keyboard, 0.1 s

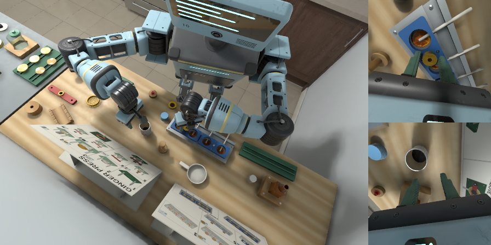R -159 785 383, 0 100 0, -50 0 -87, 46. L 77 830 383, 0 100 -1, 96 1 27, 39. Base. Camera 888, 7 89 44, 100 -8 0

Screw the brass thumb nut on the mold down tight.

L> q7
